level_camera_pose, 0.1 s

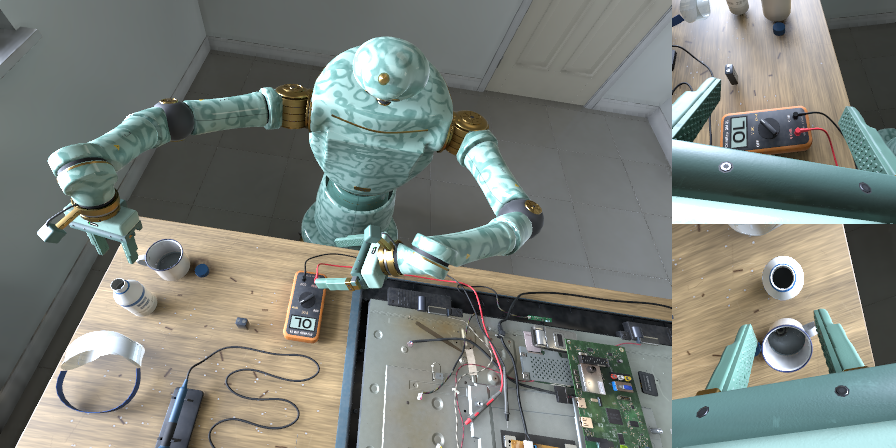R -392 662 305, -11 96 -24, -97 -5 25, 53. L 46 659 299, -80 57 18, 35 22 91, 108. Camera 878, 7 86 51, 100 -8 0
R402665326489596476403495525053 L511665325420557518535522591108

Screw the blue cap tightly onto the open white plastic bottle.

R400666321485595472407496537053 L506666326415547522532512594108
